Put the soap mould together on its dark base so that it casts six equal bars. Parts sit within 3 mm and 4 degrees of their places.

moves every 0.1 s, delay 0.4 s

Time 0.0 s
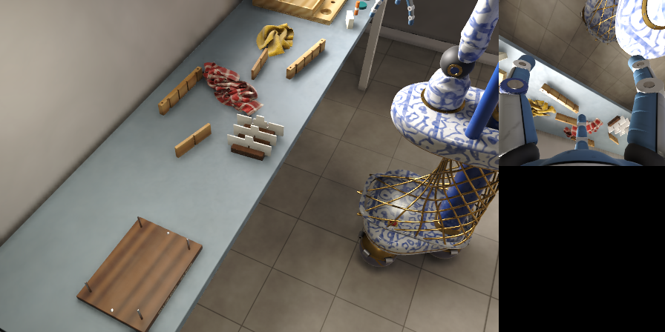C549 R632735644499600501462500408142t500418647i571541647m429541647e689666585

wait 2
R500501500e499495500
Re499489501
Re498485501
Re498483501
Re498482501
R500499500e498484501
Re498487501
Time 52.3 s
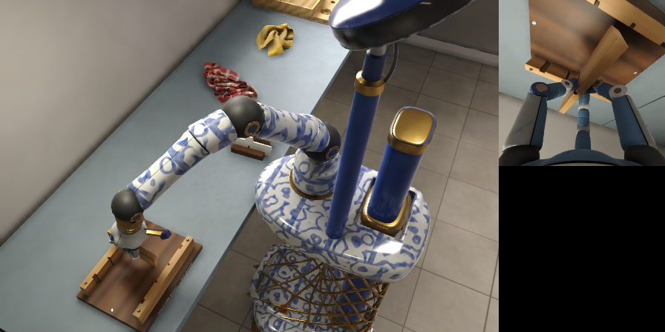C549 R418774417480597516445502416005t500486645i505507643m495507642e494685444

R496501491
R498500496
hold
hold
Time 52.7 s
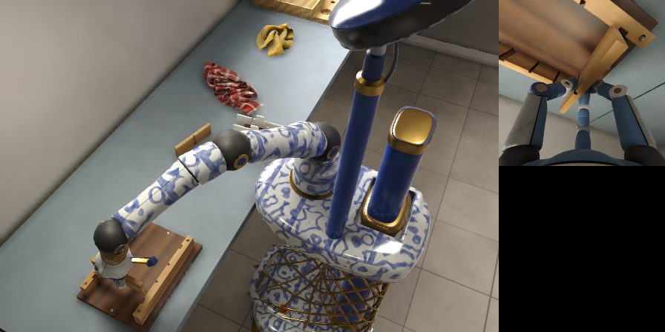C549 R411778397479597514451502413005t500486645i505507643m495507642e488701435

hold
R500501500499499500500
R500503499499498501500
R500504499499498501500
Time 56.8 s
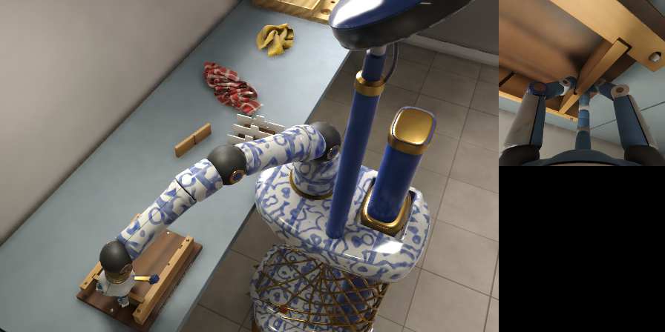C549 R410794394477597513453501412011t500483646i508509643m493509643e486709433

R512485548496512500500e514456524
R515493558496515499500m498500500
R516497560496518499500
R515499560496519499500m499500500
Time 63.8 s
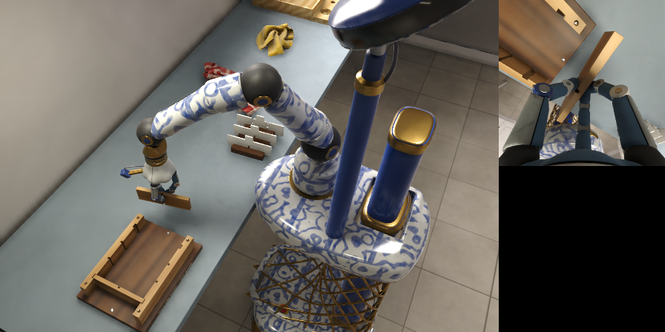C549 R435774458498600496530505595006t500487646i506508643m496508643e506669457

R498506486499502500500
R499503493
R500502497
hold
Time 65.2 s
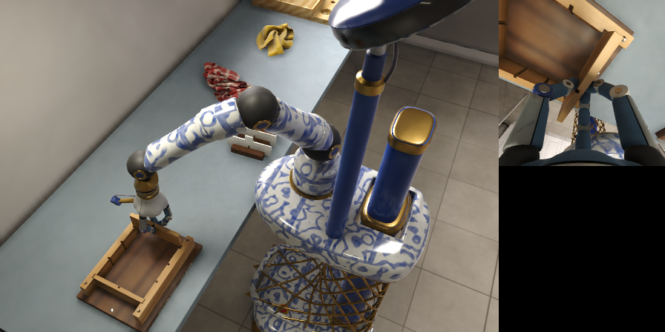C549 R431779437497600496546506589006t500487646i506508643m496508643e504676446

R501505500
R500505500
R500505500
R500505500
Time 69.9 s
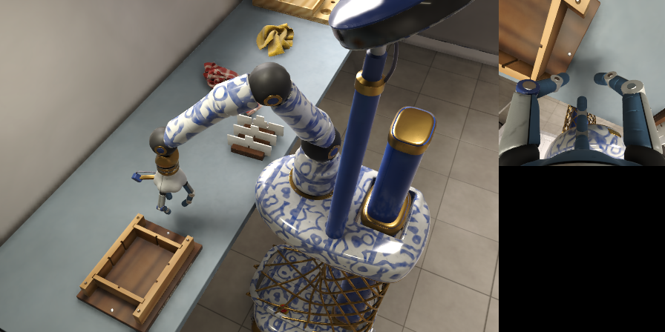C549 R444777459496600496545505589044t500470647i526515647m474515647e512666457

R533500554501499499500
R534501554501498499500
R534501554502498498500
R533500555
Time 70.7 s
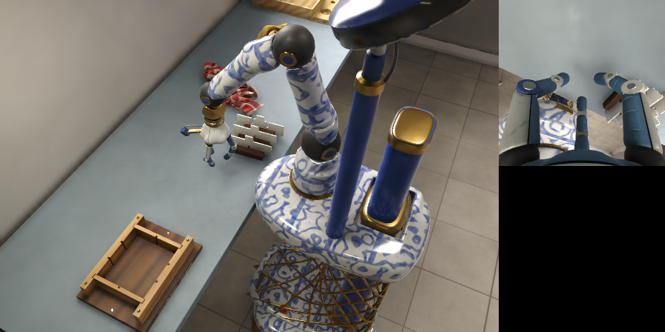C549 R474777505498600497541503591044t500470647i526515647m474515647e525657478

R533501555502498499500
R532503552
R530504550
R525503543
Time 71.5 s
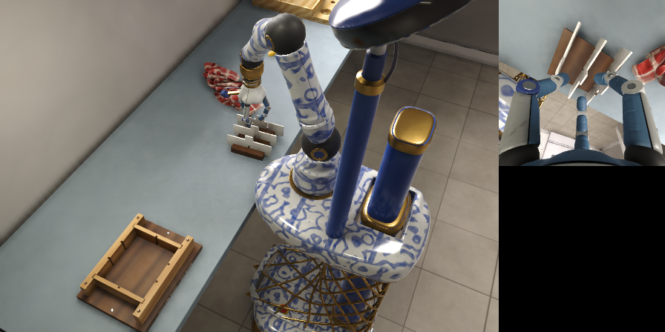C549 R502778550499600499537501593044t500470647i526515647m474515647e520660494

hold
hold
hold
R498506499t500505500i496497500m504498500
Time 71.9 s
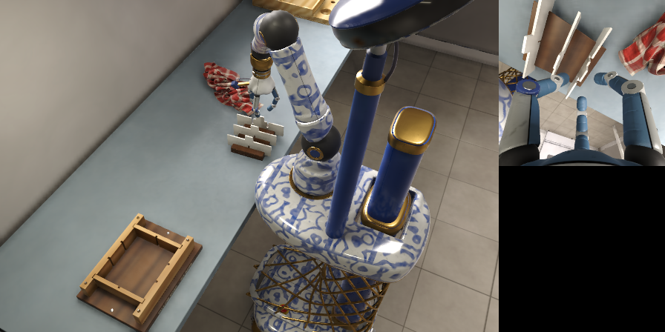C549 R509779561499600499537501593044t500470647i526515647m474515647e518663501

R497513499
R497518499t500505500i496497500m504498500
R498521499t500505500i495498500m504497500
R499518499t500505500i495498500m504497500
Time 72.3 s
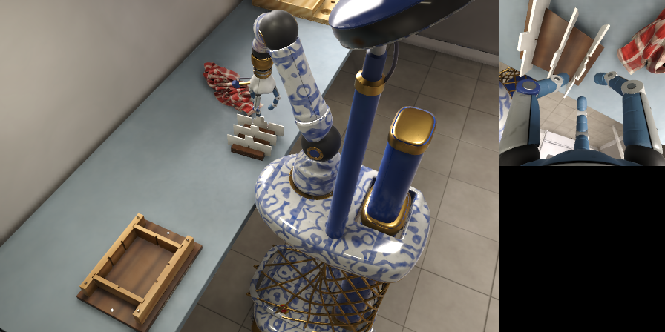C549 R510779562500600500537500593044t500470647i526515647m474515647e517663502

R500513500t500505500i495498500m504497500
R500506500t500505500i495497500m505498500
Rt500505500i496497500m505498500
R500500500t500505500i495497500m505498500
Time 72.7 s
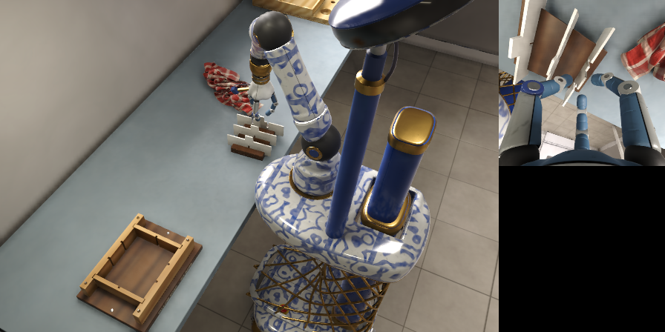C549 R509787562500600500537500593033t500476647i521512647m478513647e513666505

Rt500505500i495497500m505497500
Rt500505500i495497500m505497500
Rt500505500i495497500m505497500
Rt500505500i495497500m505497500
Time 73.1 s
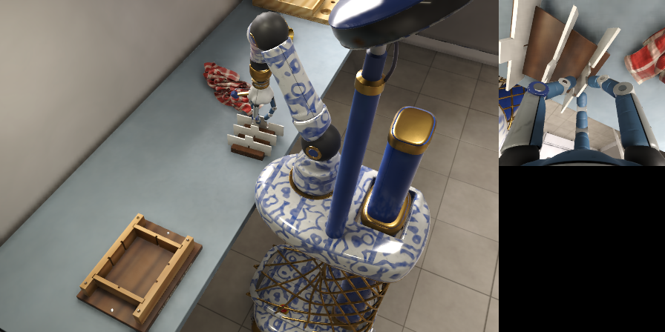C549 R508790562500600500537500593021t500482647i516509647m484510647e512667507

Rt500500499i499499500m505497500
Rt500499499i500499499m506496499
Rt500503499i497497498m503498498
Rt500514494i484490490m514491490
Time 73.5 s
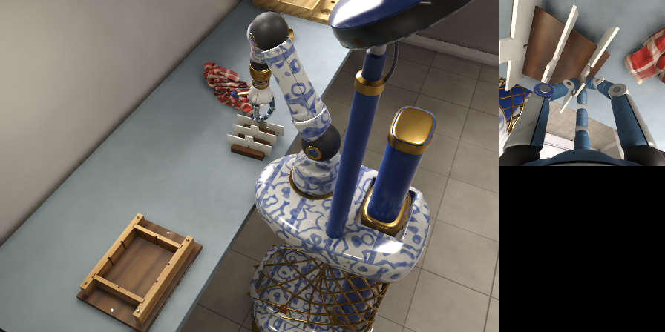C549 R508790562500600500537500593010t500487647i511507647m488507647e512667507

Rt500524487i473484479m525485479
Rt500529481i467481470m531481470
Rt500528481i469481471
R500498500
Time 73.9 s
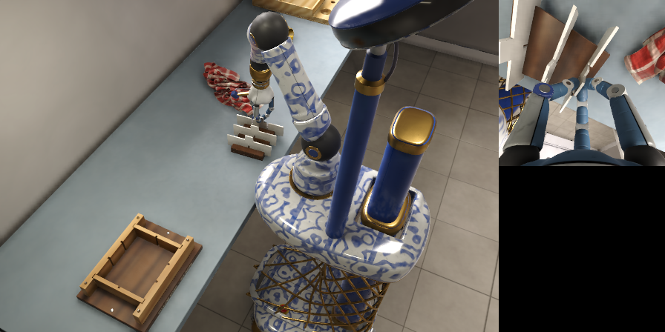C549 R508790562500600500537500593005t500487647i509505647m493505647e512667507

R500492500
R500485500
R500479499
R499474499500499499500
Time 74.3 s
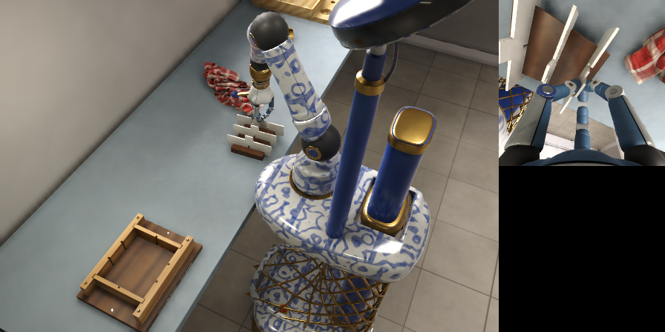C549 R508790562500600500537500593000t500491646i505505646m495505646e512667507

R496466494500497499500
R491461485500494499500
R482463470499491499500
R474471456499489499500
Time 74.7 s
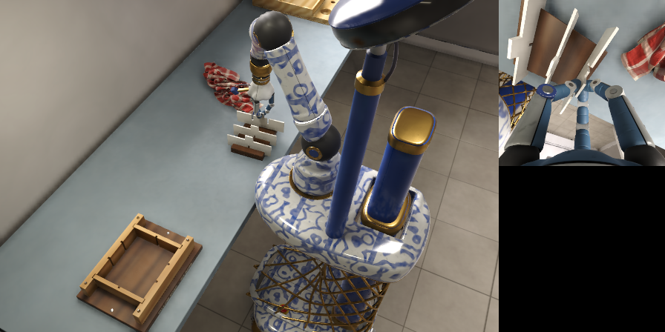C549 R508785562499600500537500593000t500491646i505505646m495505646e515665504

R469483448499487499500
R467492444499485499500
R465498443499484499500
R465500443499483500500
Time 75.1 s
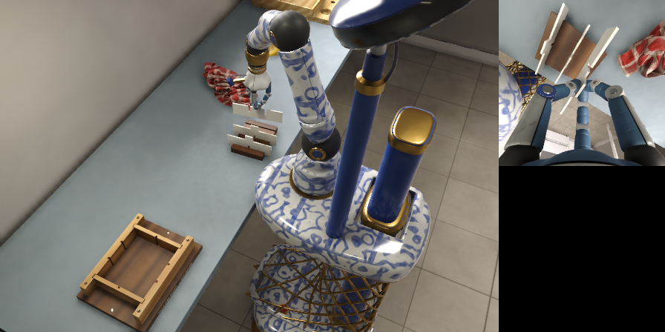C549 R504769555500600500529500596000t500491646i505505646m495505646e525658493

R465500443499483500500
R466500443498482500500
R465501443498481499500
R465501443498481499500
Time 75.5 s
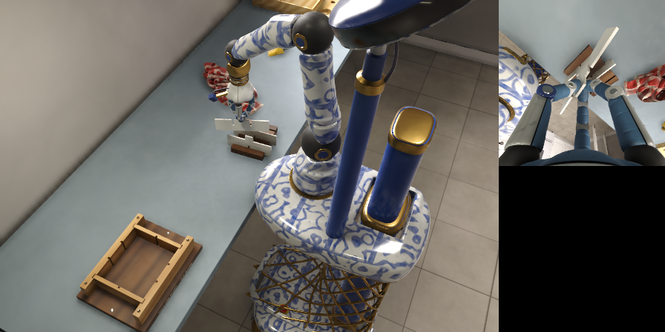C549 R490764532502600500508500600000t500491646i505505646m495505646e537655486

R465500442498480500500
R465500443498480500500
R466501443497481500500e475508479
R465501443497481500500
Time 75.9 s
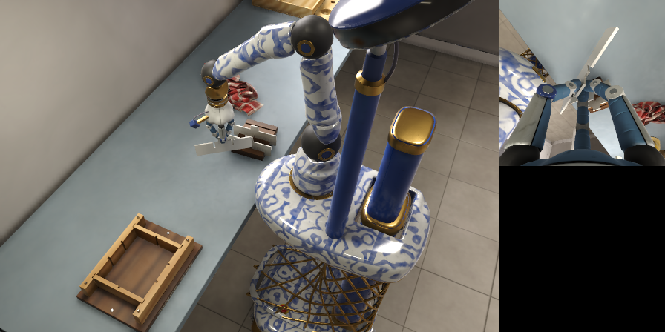C549 R475764507503600500481500598000t500491646i505505646m495505646e535655482

R465501443498481500500
R465501443498481500500
R464501442498482500500
R464501442497483500500
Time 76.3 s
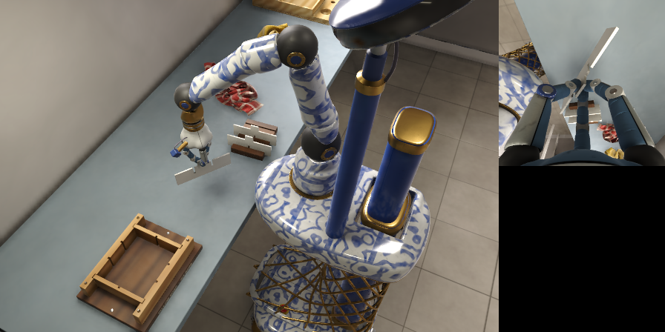C549 R460764483504600500454502589000t500491646i505505646m495505646e525657474

R465503442497484500500
R465505443498485500500
R466509445498486500500
R467513448498488500500
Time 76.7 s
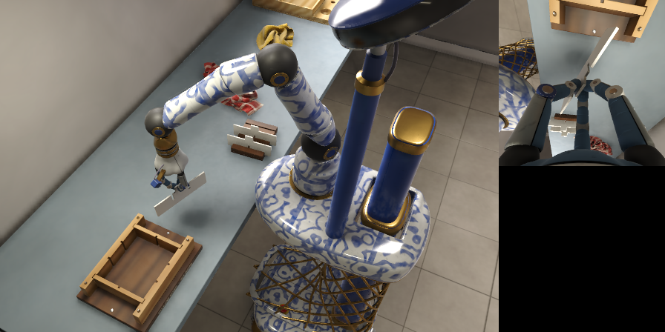C549 R445764459505600500431504573000t500491646i505505646m495505646e513663465

R472516456498491501500
R478516465498493501500
R485512476
R491508485499498501500
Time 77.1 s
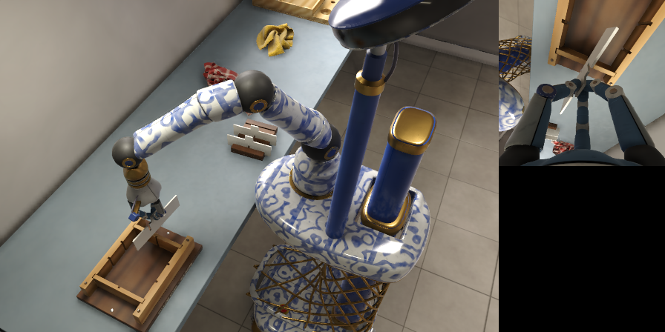C549 R430766434507600499417506555000t500491646i505505646m495505646e500674455

R495504492
R497502496499499500500
hold
hold
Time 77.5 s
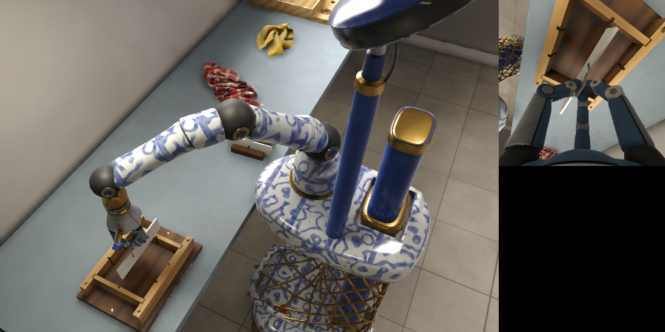C549 R421771419507600499412506547000t500491646i505505646m495505646e490687447

hold
R500500500
R501501499500500502500
R502502499500501503500
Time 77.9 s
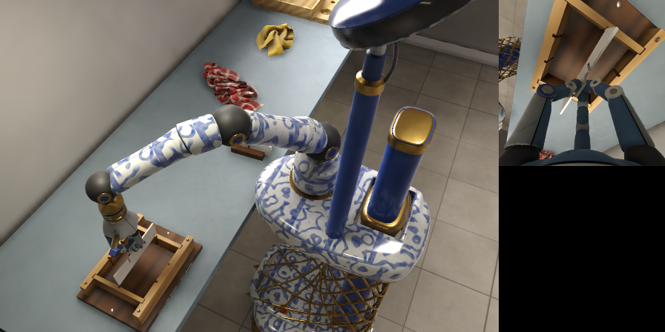C549 R419773416507600498411507545000t500491646i505505646m495505646e489690446

R502501499500501504500
R502502500500500504500
R501503500
R500504500
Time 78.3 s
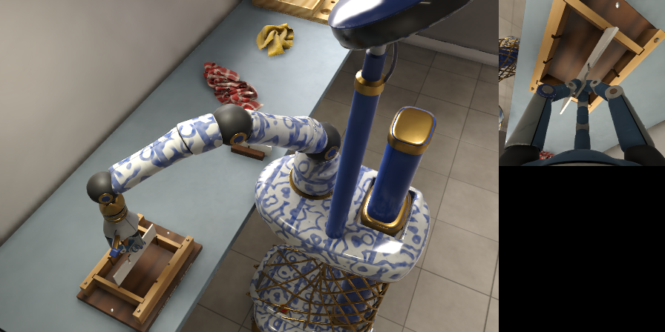C549 R419773416505600498411505545000t500491646i505505646m495505646e489689446

R500505500
R500505500
R500505500
R500505500
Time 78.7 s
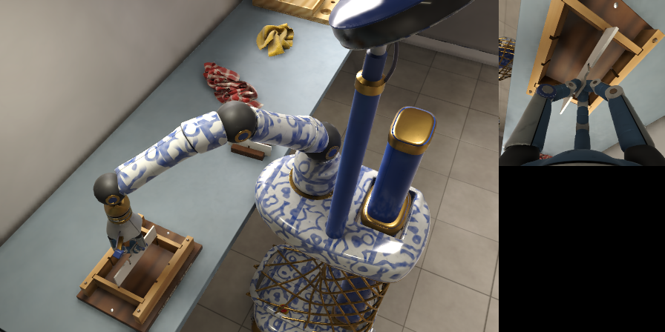C549 R420774416500600498411501546000t500491646i505505646m495505646e492687446

R500505500
R501505500
R501505501
R500505501
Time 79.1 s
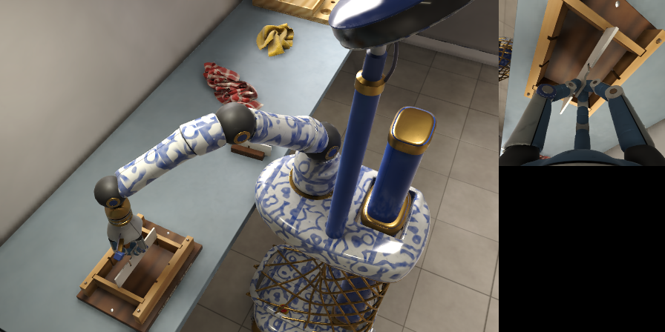C549 R420777416501600498411502546000t500491646i505505646m495505646e491688446

R500505500
R500505500
R500504500
R500504500
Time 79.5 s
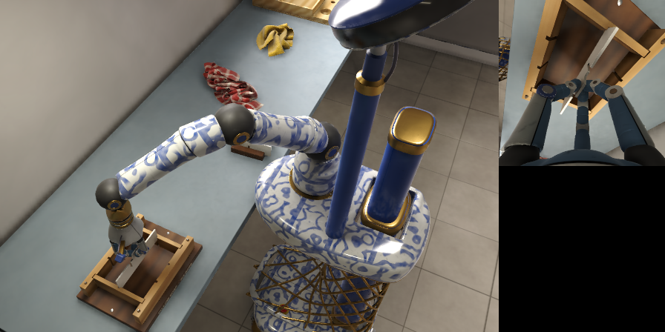C549 R420779416501600498411502546000t500491646i505505646m495505646e491688445

R500505500e500503496
R500505500
R501505500
R500505501
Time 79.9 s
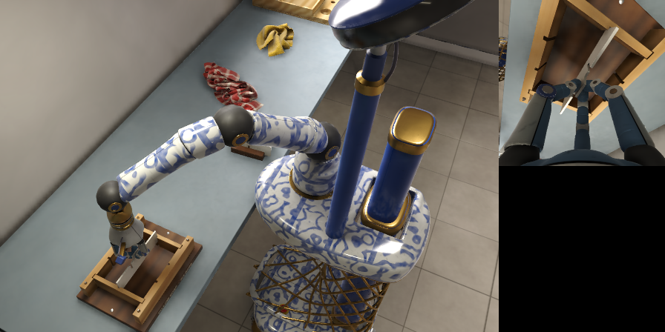C549 R420781416501600498411502546000t500491646i505505646m495505646e490689445

R500505500
R500505500
R501505500
R500505501
